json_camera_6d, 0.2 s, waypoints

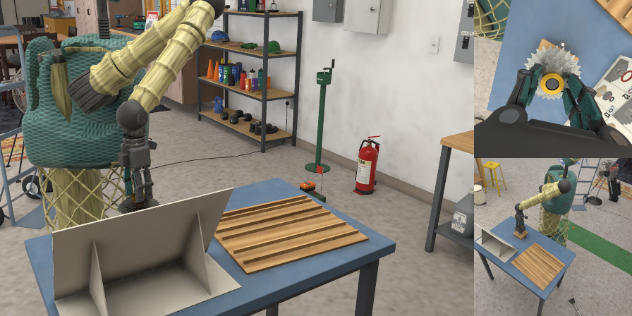R -291 100 1347, 0 94 35, 67 26 -70, 50. Base. Camera 716, 1 -94 -35
{"arm": {"position": [-0.291, 0.100, 1.347], "rotation": [0.746, -0.232, 0.624, 0.666, 0.256, -0.701], "gripper": 0.050}, "base": [0.000, 0.000, 0.000]}

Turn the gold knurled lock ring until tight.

{"arm": {"position": [-0.291, 0.099, 1.347], "rotation": [0.371, -0.326, 0.870, 0.929, 0.127, -0.348], "gripper": 0.050}, "base": [0.000, 0.000, 0.000]}
